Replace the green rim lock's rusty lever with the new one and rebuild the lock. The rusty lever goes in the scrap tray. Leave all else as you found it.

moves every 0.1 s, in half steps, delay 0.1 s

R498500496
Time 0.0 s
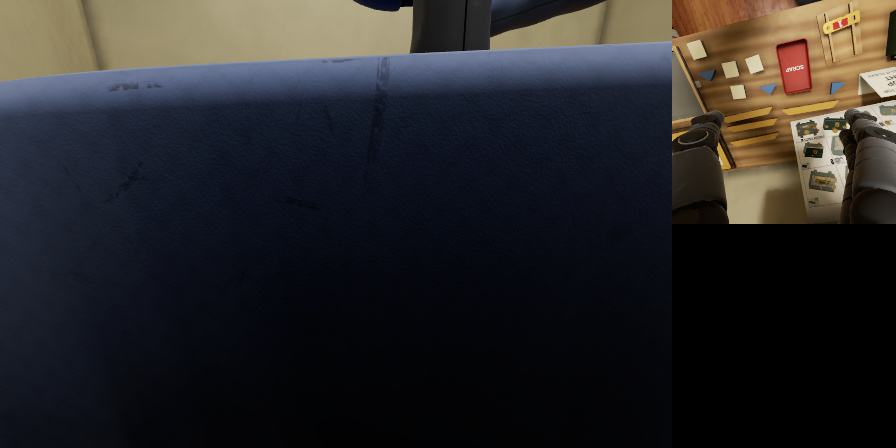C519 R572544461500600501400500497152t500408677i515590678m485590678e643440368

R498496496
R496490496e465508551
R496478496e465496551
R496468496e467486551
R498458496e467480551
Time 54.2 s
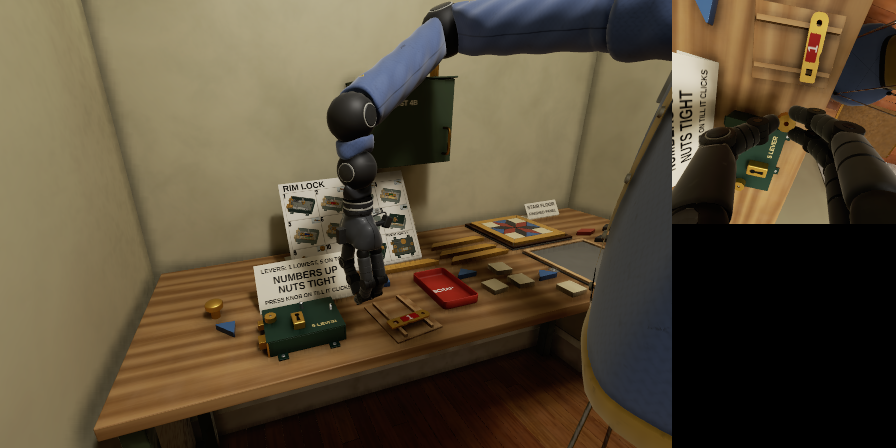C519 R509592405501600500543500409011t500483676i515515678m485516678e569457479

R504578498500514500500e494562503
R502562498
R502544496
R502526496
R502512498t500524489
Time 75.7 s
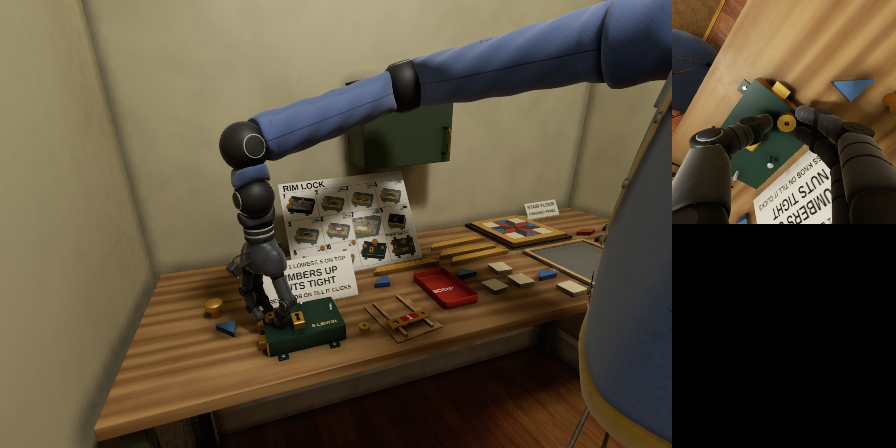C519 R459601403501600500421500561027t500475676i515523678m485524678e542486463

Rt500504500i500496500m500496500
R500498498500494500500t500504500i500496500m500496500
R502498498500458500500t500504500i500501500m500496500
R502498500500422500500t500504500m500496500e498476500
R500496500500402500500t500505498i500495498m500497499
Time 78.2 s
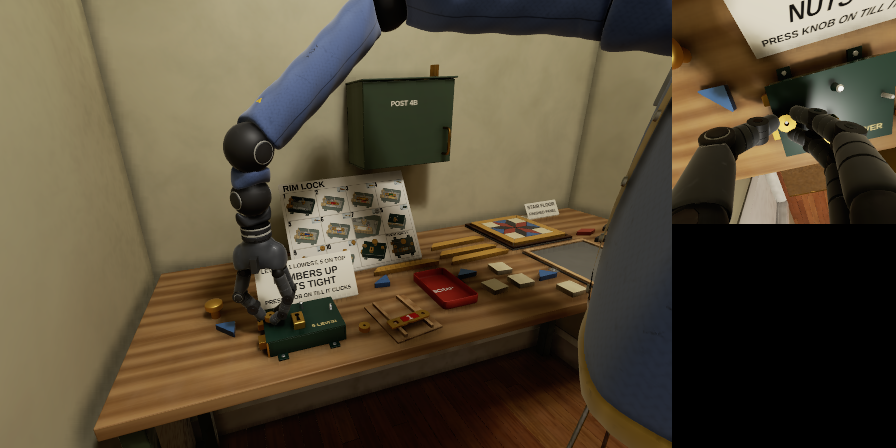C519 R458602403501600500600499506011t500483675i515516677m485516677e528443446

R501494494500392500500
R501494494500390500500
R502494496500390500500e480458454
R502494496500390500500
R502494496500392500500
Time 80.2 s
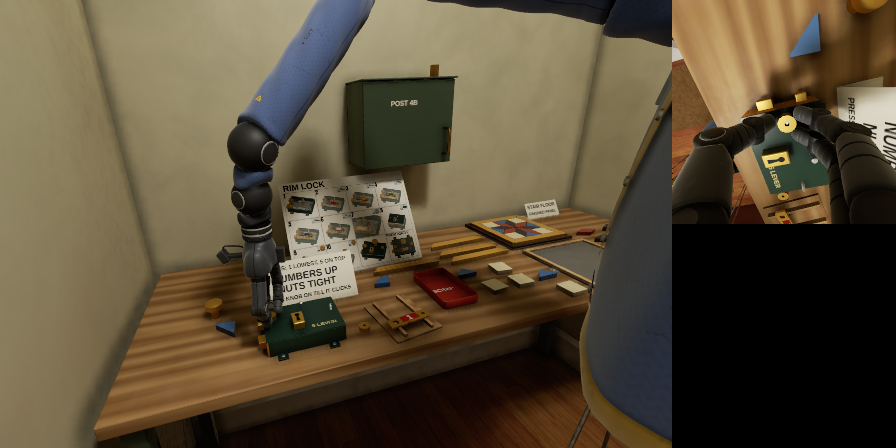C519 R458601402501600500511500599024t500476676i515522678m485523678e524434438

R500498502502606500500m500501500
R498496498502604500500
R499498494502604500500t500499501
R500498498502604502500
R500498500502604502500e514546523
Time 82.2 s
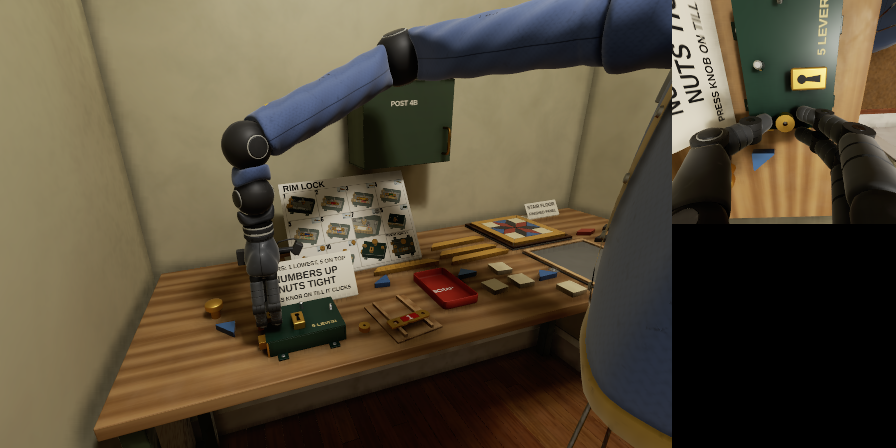C519 R458601403500600499518499402030t500473677i515525678m485526678e539471461

hold
Rt500506500i500496500m500495500
Rt500506500i500496500m500495500
Rt500501499i500496500m500495500
R500496498502494500500t500500499i500496500m500495500
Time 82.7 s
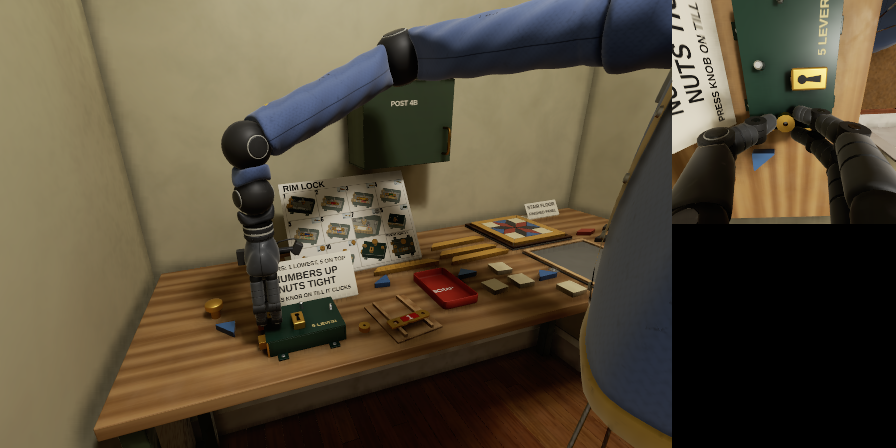C519 R458601404500600499518499402018t500479677i515520678m485519678e539471461

R500498496500460500500i500496500m500499500
R498498496500422500500i500496500
R498496496500402500500i500495500m500501500e484464483
R500496496500396500500t500506498i500495498m500495498
R498496496500396500500t500516494i500488495m500487495
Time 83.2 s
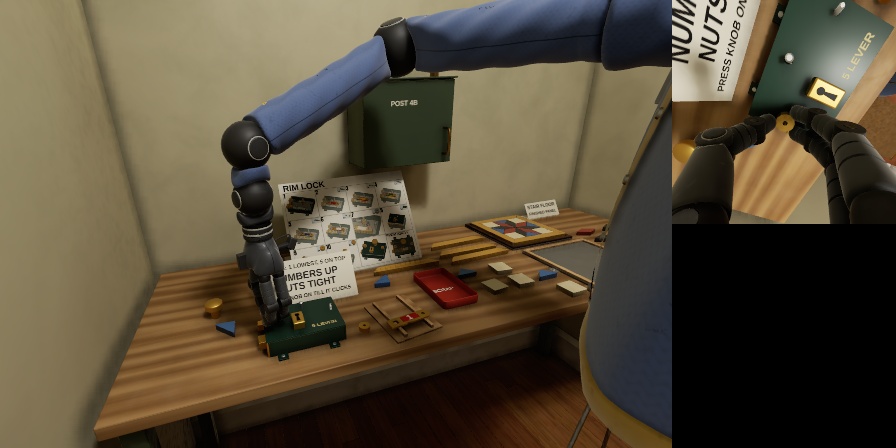C519 R458601403500600500567500426017t500478677i515517679m485518678e537466459

R498496496500396498500t500525488i500481491m500480492e484460481
R498496496500394498500t500525488i500480491
R499496494500396500500t500525488i500480491
R499496494500396500500t500524489e484456475
R500496496500396500500i500479491
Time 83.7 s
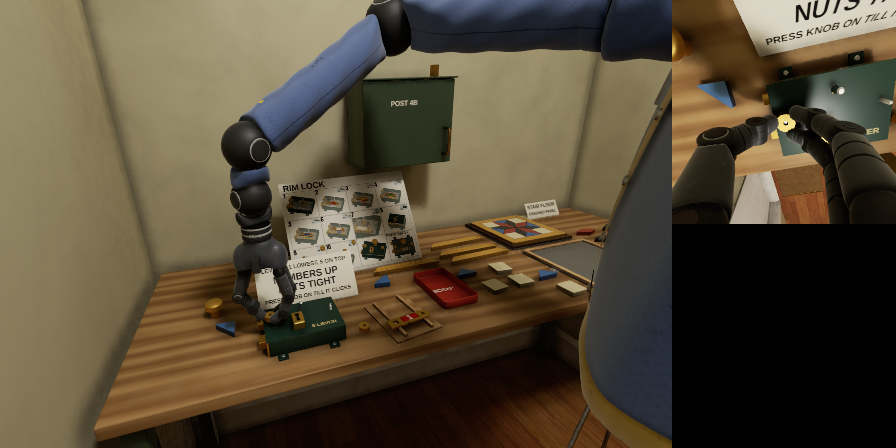C519 R458601403501600500599499512011t500481675i515516678m485514677e533455454

R501494494500394500500m500482493
R501494494500394500500
R502496496500396500500e483458469
R502494496500394500500
R502492496500392500500
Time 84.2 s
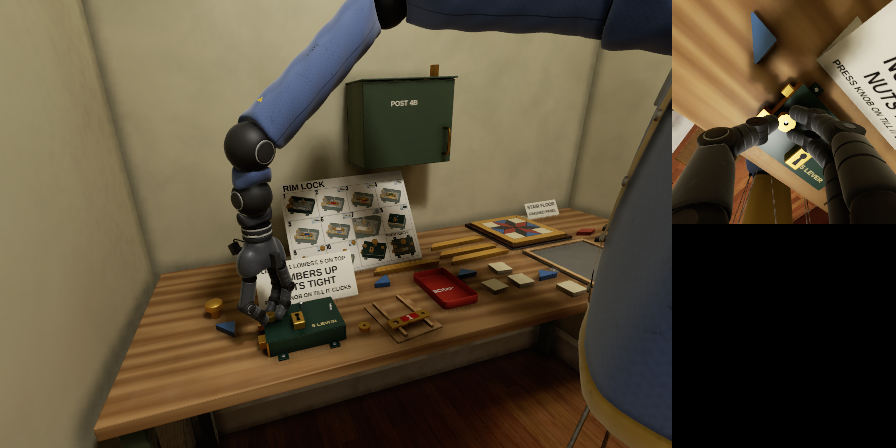C519 R458601402501600500548499588011t500482675i515516678m485515677e528443446

R502494496498390500500
R502494498498390498500e482458459
R502494498500414500500
R500494496500456500500
hold
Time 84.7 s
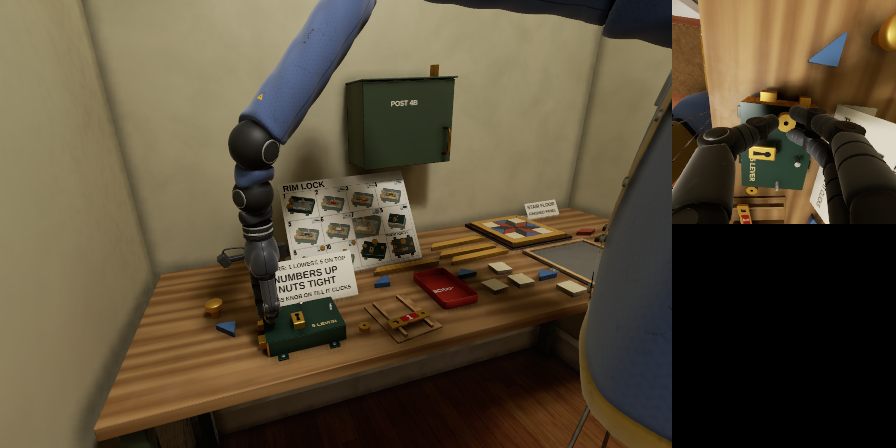C519 R459600402500600500463500593011t500482675i515516678m485515677e524431436

hold
R500482496e510512519
R498466496e519510528
R486446497500508500500e518496520
R468438497500520500500t500520491i500480491m500483493
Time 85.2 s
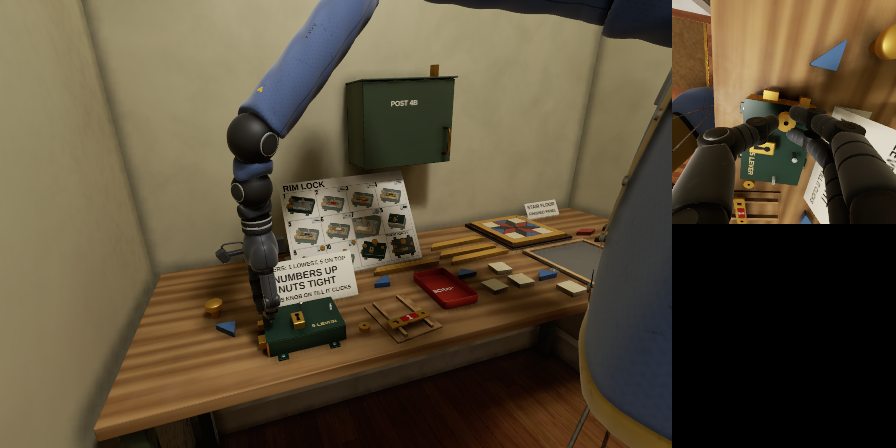C519 R458596402501600500461501592011t500482675i515516678m485515677e526431439

R429450494500538500500t500516493i500483492m500487495e490526501
R397476493500556500500t500519492i500481491m500485494e467568493
R377494495502566500500t500522490i500479490m500483493e449578472
R373500493502568500500t500523489i500479490m500482492
R377506491502568500500
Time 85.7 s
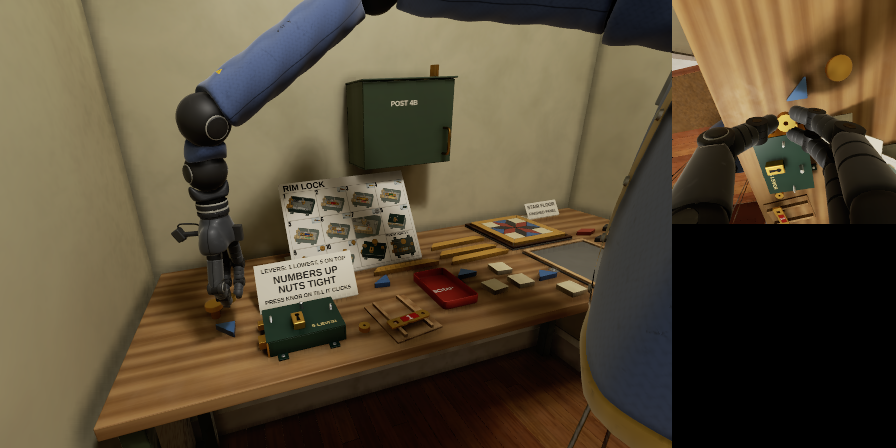C519 R435588402501600499504501600011t500482675i515515678m485514677e522439437

R387520492502564502500
R419556493502546502500i500479490e452606456
R460590498502524502500e470620481
R488596499502510502500e483600491
R498574500
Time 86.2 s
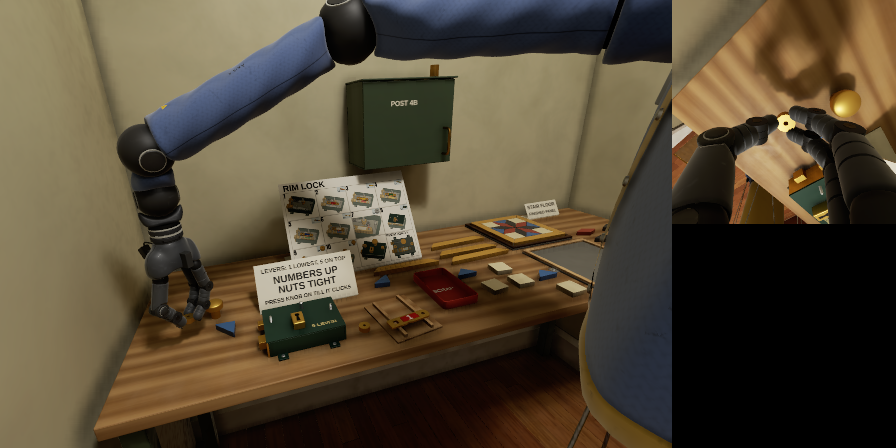C519 R414602401502600499543500590011t500482675i515515677m485514677e509462425

R502550500
R504532498e498542500
R502516498t500521491i500480491m500484494
R502506498500500502500t500516494i500484494m500489496
Rt500517493i500484493m500488495
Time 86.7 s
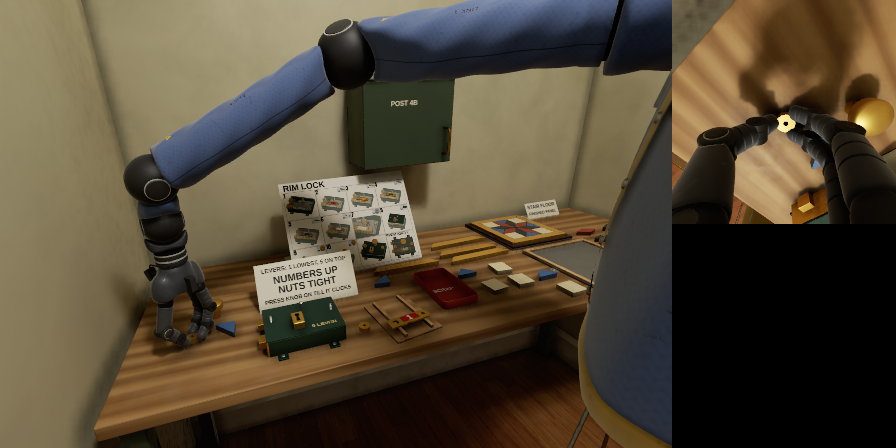C519 R413612400501600500543500590011t500481676i515515677m485514677e507473424

R502500500t500520491i500482492m500486494
Rt500516493i500485494m500488496
Rt500506498i500495498m500496499
Rt500499500i500501500m500501500
Rt500498500i500502500m500502500
Rt500497500i500503500m500503500
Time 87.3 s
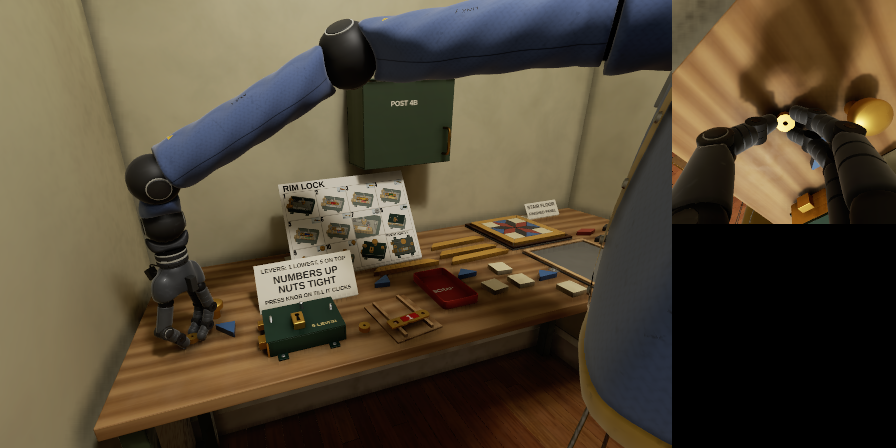C519 R414612400500600500543500590013t500480676i515516678m485515677e508473424

Rt500496500i500504500m500504500
Rt500493500i500508500m500510500
Rt500492501i500509500
Rt500492501i500508500m500505500
R500496498t500491501i500508500m500504500
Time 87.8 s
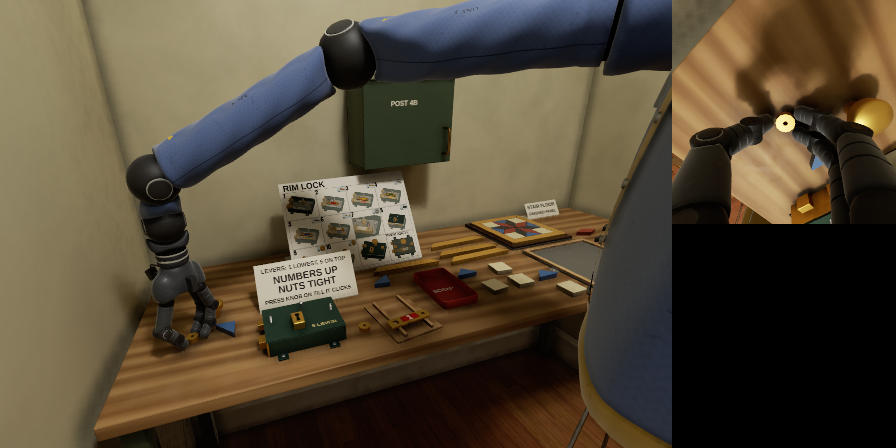C519 R414612401500600500543500590028t500474676i515524678m485524677e508473425

R500484498t500491501i500503500
R500468498t500494501i500500501m500502501
R504444498t500503500i500498500
R510424497500502500500t500506500i500498500
R528406497500510500500
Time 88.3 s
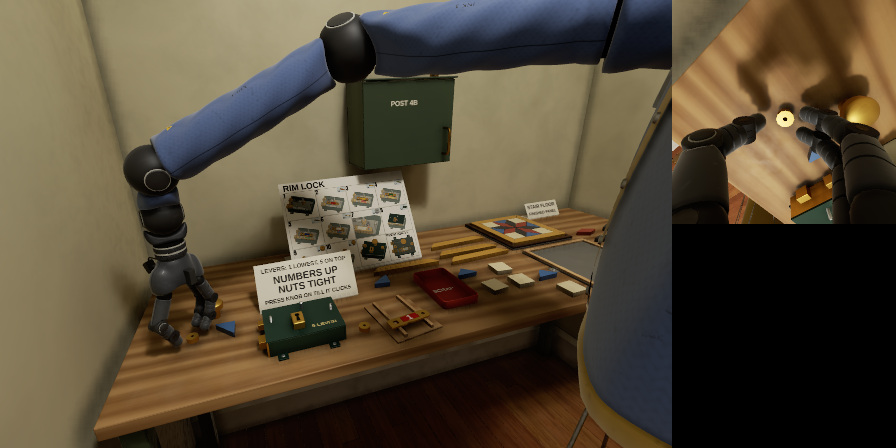C519 R414606401500600500543500590041t500465677i515529678m485528678e509469426

R552402497500520498500
R580420499500532498500
R602448497500542498500
R616474497498546498500
R620490497498548498500
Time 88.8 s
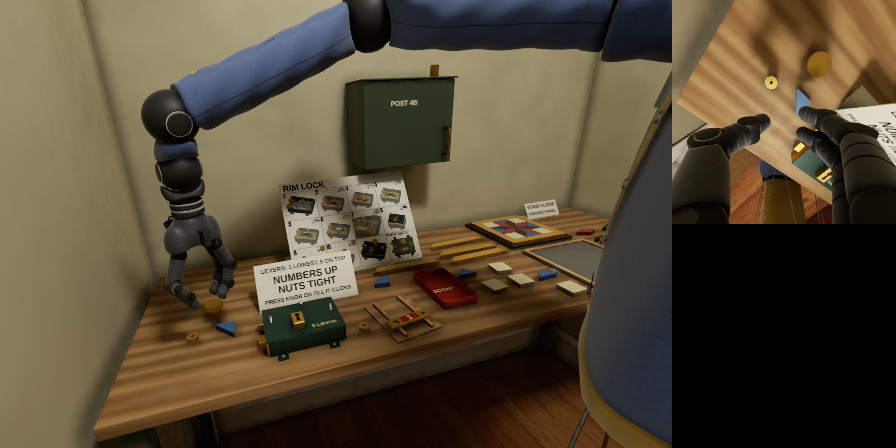C519 R429586400500600501562500578035t500470677i515528678m485528678e521455441

R624500497500550498500
R624502495500550498500
R622508495500548498500
R614520494500546498500e559526553
R586546496500534498500e539536537
